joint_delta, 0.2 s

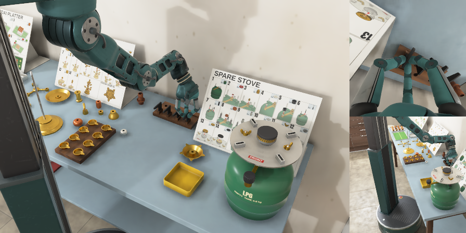R joints -41 37 46 -40 -87 -83, 488 267 68, -1 0 -100, -62 79 0, 7, tips 0 -14 152, 9 5 152, -11 6 152. Torso joints 743. Base. Camera 36 -788 928, 28 74 -61, 94 -35 0

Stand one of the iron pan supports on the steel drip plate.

R500500501500500500493t500512494i488493492m513493492
